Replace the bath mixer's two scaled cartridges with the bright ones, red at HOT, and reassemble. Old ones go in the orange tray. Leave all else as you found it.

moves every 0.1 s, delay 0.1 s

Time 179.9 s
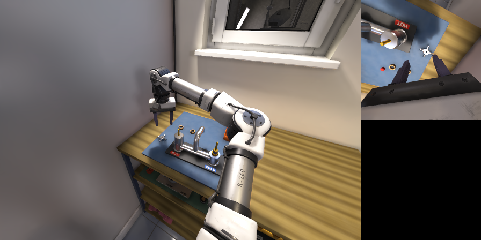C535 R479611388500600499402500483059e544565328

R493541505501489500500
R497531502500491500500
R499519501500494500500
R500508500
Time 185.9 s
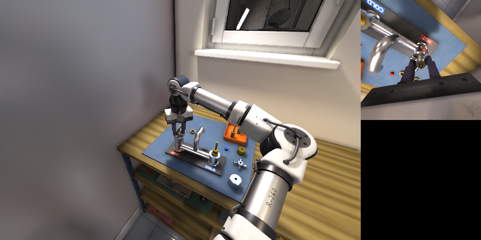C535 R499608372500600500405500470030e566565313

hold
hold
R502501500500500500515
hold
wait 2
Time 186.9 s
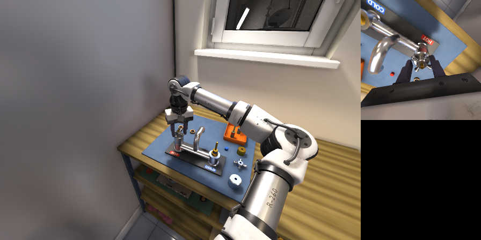C535 R500608372500600500405500470045e566564313

R500474500
R501468501
R506472506500496500500
R513485514500489500500
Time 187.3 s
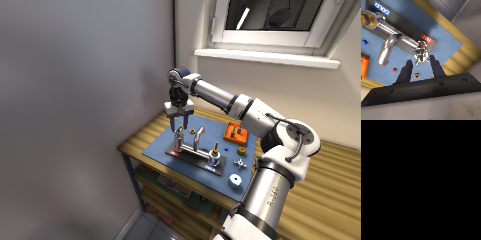C535 R500597372500600500405500469045e564559312

R521502523500484500500e498496500
R528516531500482499500e499501501
R533524534500482499500
R533529535500482500500
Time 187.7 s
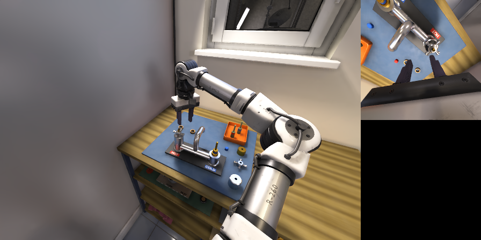C535 R512600384500600499416500445045e563560314

R533531534501483500500
R532532533501482500500
R531534532501482500500
R529536531501482500500
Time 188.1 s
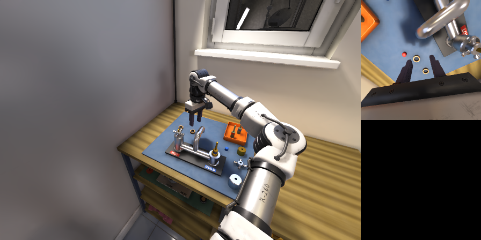C535 R523611397500600499431499428045e562569318

R523534525500482499500
R515528516500482499500
R507519508501486500500
R503509503
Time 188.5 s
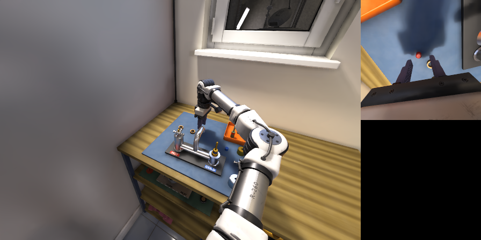C535 R532624405500600499452499413045e559575321

hold
hold
hold
R500504500500500500489
R500509500
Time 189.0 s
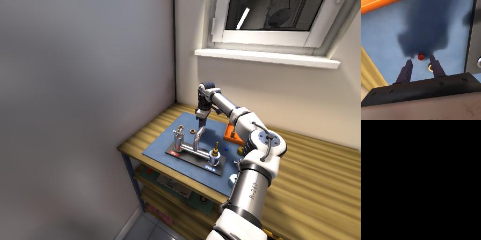C535 R532626406500600499454500411045e559575321

R500513500
R500514500
R500512500
R500508500
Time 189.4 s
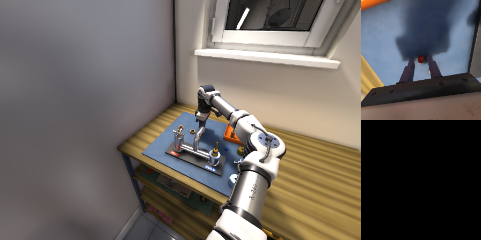C535 R532631406500600499454499411034e560578320

R500504500
hold
hold
hold
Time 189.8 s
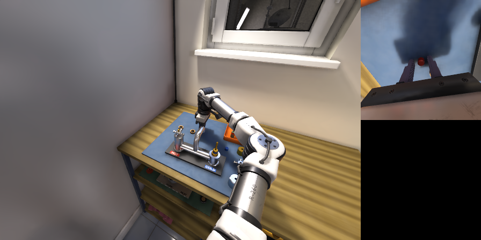C535 R532632406500600499454499411034e560579320

R499500500500500500466
hold
R499499500
hold
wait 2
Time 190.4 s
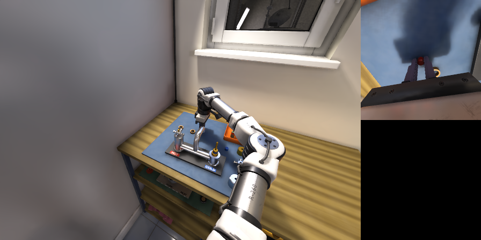C535 R532632406500600499454499411017e560579321

R500495500500498500500
R499486499500494500500
R495475495500490500500
R488465488500488500500
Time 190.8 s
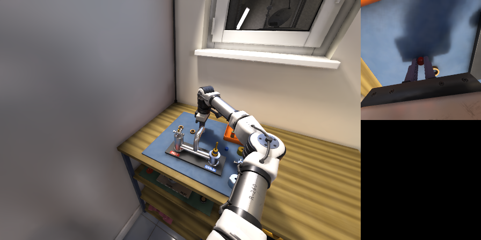C535 R531627405500600499461499408017e560576320

R481461480500486500500
R475462474500485500500
R472466471499485500500
R470470469499485500500
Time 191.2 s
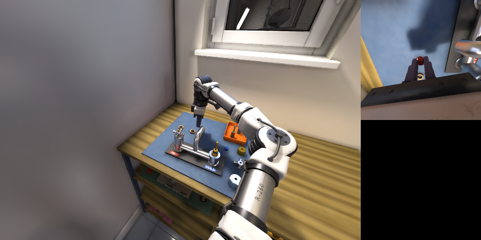C535 R521611395500600500482500402017e563568317

R469472468499486500500e504481490
R469474467500486500500e502476490
R468476466500485500500e501478491
R468478467499485501500
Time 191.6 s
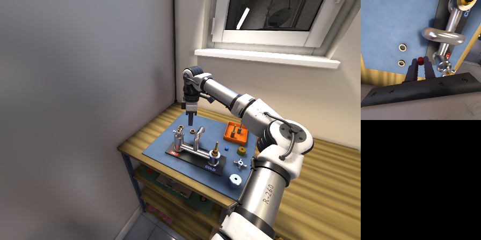C535 R509600381501600500503500400017e564559313

R473482471499485501500
R480489479499485500500
R488498487499487500500
R494509495500489500500
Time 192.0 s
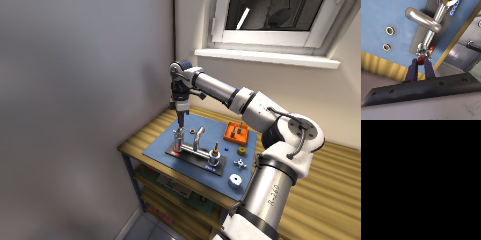C535 R500595372501600499524499403017e563557312

R499512499500493500500
R500507501500497500500
hold
hold
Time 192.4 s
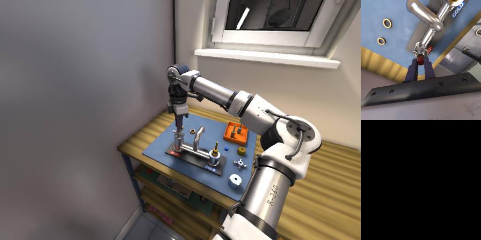C535 R499598372501600499530499405017e564558312

hold
R501501500
R501503500
R501505500
R500506500
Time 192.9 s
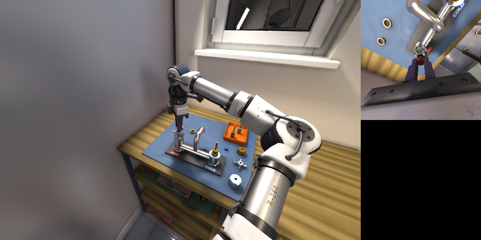C535 R500599372501600499530499405017e564559312

R500507500
R500508500
R501510500
R500508500
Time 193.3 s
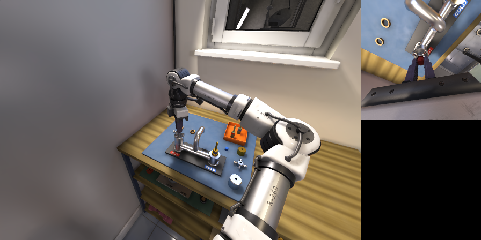C535 R499602372500600500530500405017e565560312

R500509500
R501513500
R501516500
R501518500
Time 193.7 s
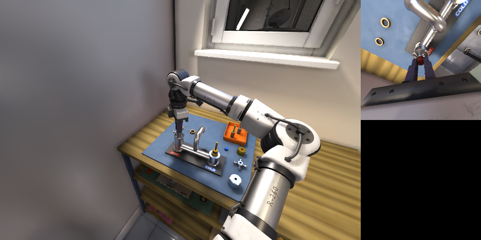C535 R499602372500600501530500405017e565561313

R501520500
R501521500
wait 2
R501512500
R501504500
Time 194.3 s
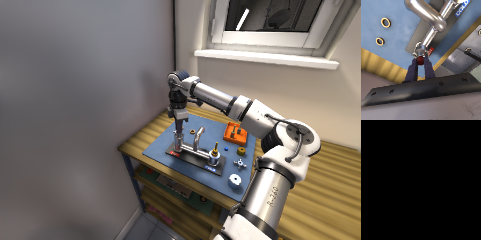C535 R499602372500600501530501405017e565561313

R501500500
R501498500
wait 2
R501498500500500500535
hold
R501499500
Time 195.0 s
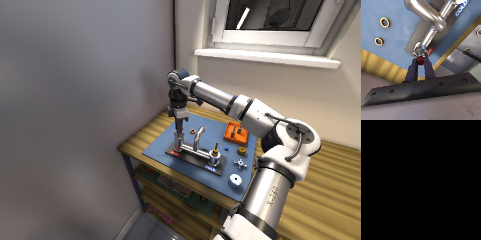C535 R499602372500600500530500405017e565561312

hold
hold
hold
hold
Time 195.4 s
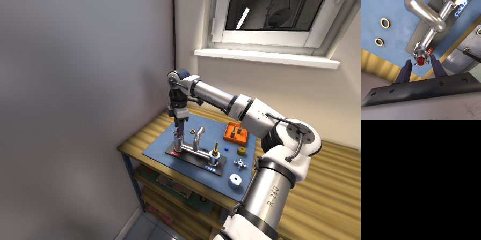C535 R500602372500600499530499405052e565560312

hold
R500495500500498500500
R500487500500495500500
R506482499500492500500
R516483499500490500500
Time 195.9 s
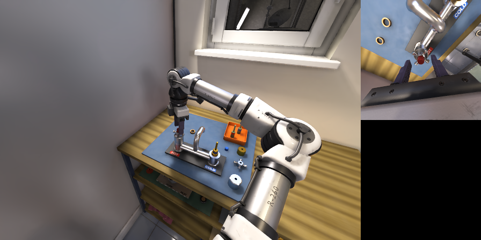C535 R500598372500600500535499406052e565559312

R529488498500489500500
R543493497500489500500e520496477
R551498496500489500500e523493470
R553501495500489500500e523499471
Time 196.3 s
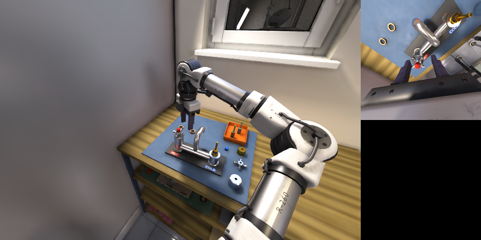C535 R517594370500600500551500414052e572557303

R553504495500488500500e522507474
R554505496500488499500e519502473
R553507496500489499500e516496471
R552508496500489499500e514500475
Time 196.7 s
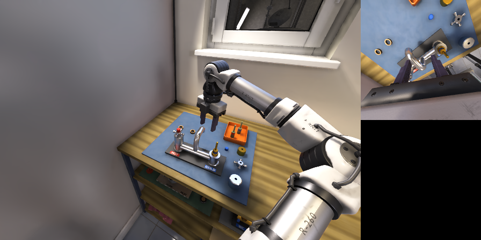C535 R539596369500600500565500424052e580558291

R552512496500489500500
R552516496500488500500
R549520496500488500500
R545526496500489499500
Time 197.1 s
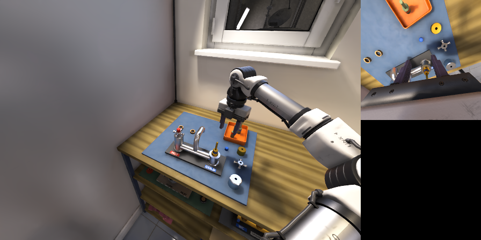C535 R561602367500600499577500436052e586563283

R539533497500489499500
R531540498500488500500
R521539498500489500500
R510532499500491499500
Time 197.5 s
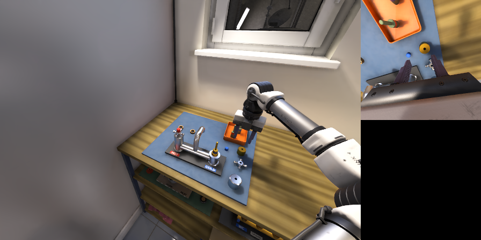C535 R574618366500600499586500450052e590572278

R503520500500494499500
R501509500
hold
hold
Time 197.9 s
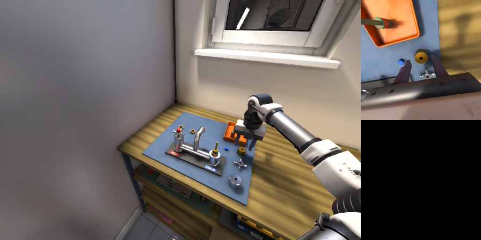C535 R575623365500600499589499454052e591575278

hold
R500505500
R500510500
R500515500
R500516500
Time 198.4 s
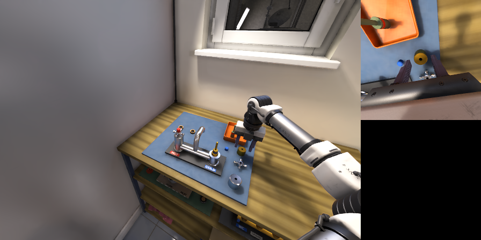C535 R575626365500600499589499454052e591577278

R500513500
R500508500
R500504500
hold
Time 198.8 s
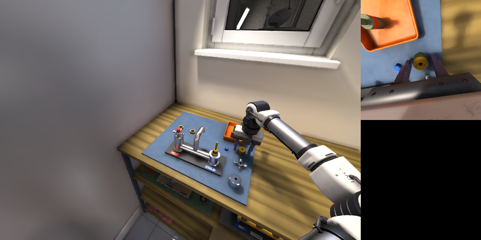C535 R575630365500600499589499454052e591579277

hold
hold
R499500500500500500460
R499500501500500500460
R500500501500500500460
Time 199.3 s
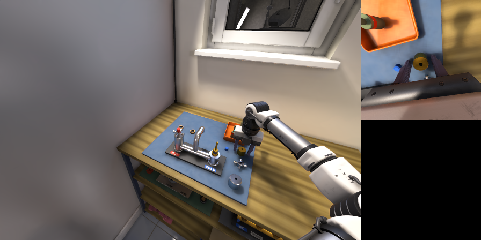C535 R575631366500600499589499454052e591579277

R500500500
R500500500500500500463
R500500500
R500495500500498500500
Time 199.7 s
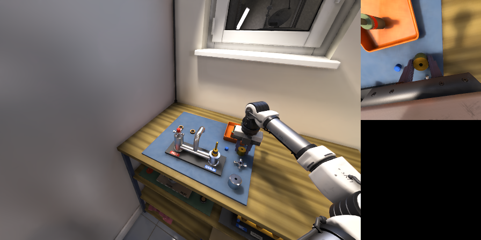C535 R575631366500600499589499454036e591579278

R500486500500495500500
R496474498500491500500
R489462496500487500500
R480457493500485500500
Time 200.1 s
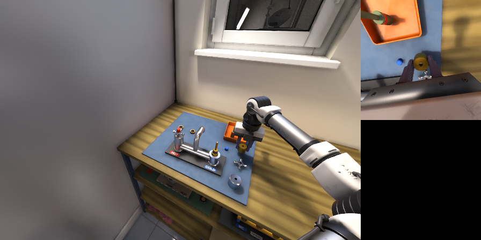C535 R572618365500600499595499468036e590574277

R473458490500485500500
R467463487500486500500e496474497
R464466486500486500500e494468496
R461468485499485500500e493473499
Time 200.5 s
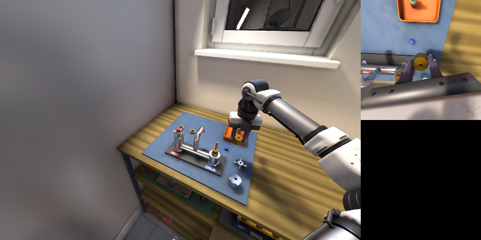C535 R560605360501600500599499486036e589563276

R459471484499485501500e494482501
R460476485500485501500
R463482486500486501500
R470494489499486500500
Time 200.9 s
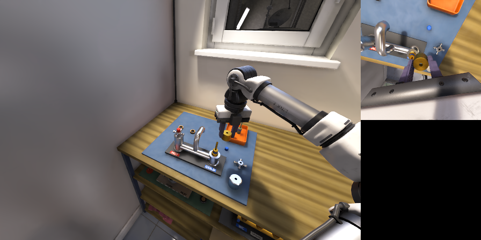C535 R543594354500600500600500508036e586557277

R481509493499485500500
R491519496500486500500
R497523498500489501500
R500517500500493501500
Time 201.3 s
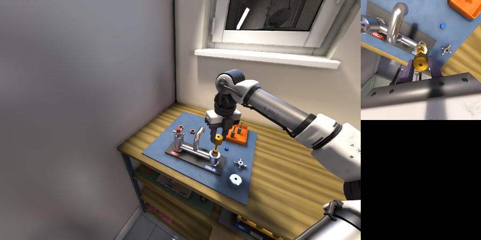C535 R538601351500600499596500529036e587561279

R500509500
hold
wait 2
R500501501
R500504501
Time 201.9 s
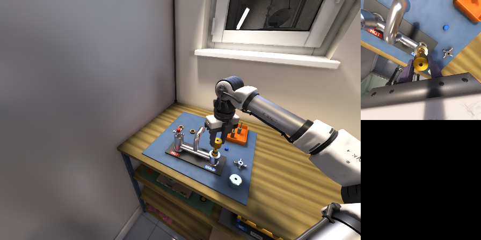C535 R538602351500600499595500530036e588563279

R500507500
R500509500
R500512500
R500516500
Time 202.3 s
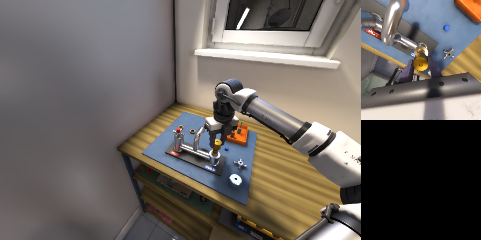C535 R538606351500600499595500530036e588565279

R500518500
R500517500
R500512500
R500507500500503499500
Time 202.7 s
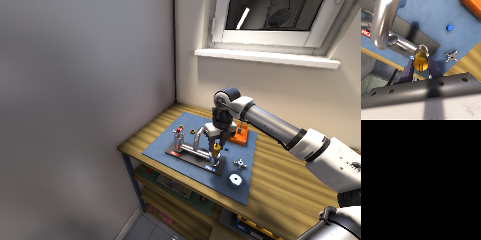C535 R538613351500600499595500530036e589568279

R500502500500522499500
R500502501500543500500
R500502501500554500500
R500502501500556500500e497482495
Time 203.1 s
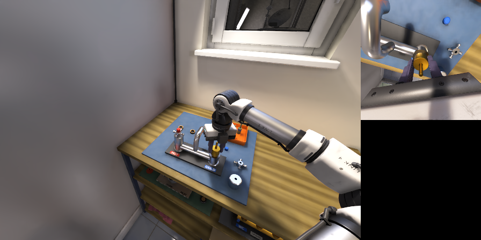C535 R538614351500600499598500480036e589565278

R500502501500556500500
R500502501500556500500
R500502501500556500500
R500502501500556500500
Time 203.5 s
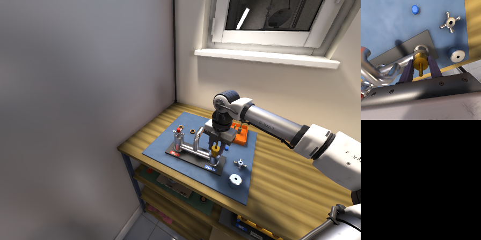C535 R538614351500600499553499415036e587557276

R500502501500556500500e499497500
R500501501500556500500
R500501501500556500500e500501501
R500501501500557500500e500502502
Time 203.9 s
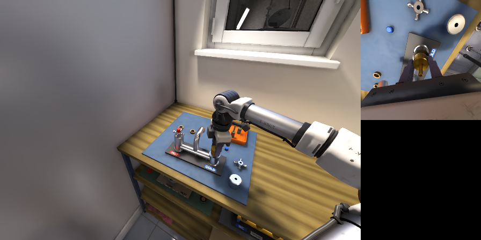C535 R538614351500600500476500403036e586555275

R500501501500557500500e500501501
R500501501500556500500e501503501
R500501501500556500500
R500501501500556500500e499499501
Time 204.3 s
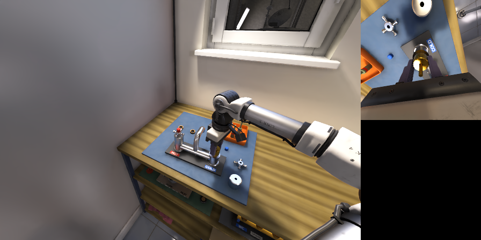C535 R538614351500600499413500451036e586555275

R500501501500557500500e500502501
R500501501500557500500e500501501
R500501501500556500500e501503501
R500501501500556500500
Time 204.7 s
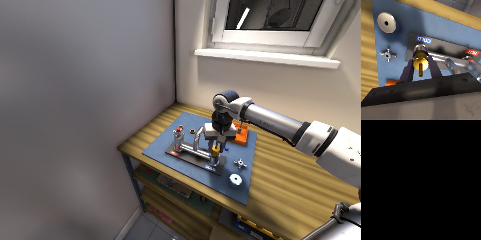C535 R538614351501600499402501520036e587556276

R500501501500556501500e501504501
R500501501500556500500e501503501
R500501501500556500500e500498499
R500501501501556500500e501501499
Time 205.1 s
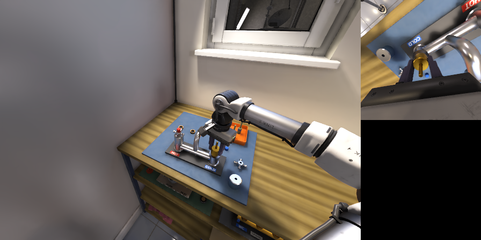C535 R538614351501600499447501585036e586555276

R500501501500556500500
R500501501500556500500
R500501501501556500500e498494498
R500501501501552500500e501503500
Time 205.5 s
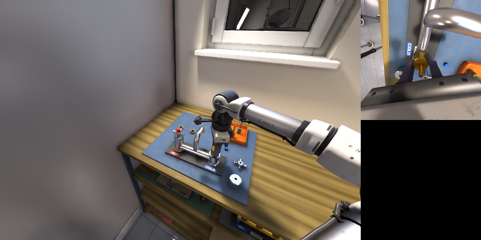C535 R538614351500600499535501594036e586553275

R500501501501533500500
R500501501501513500500
hold
hold
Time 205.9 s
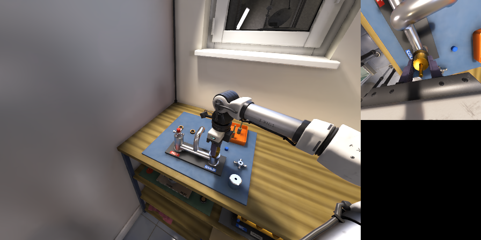C535 R538614351500600499561501579036e586553275

R500501501500499500512
hold
hold
hold
R500500500501496500500
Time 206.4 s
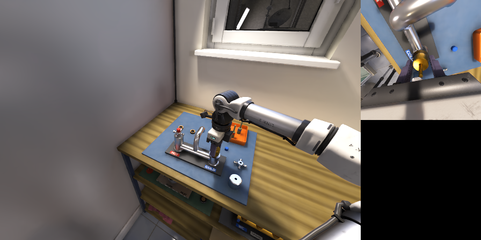C535 R538614351500600499561501579048e586553275

R500499500501478500500
R500500500500457500500
R500500500500447500500e505520505
R500500500500445500500
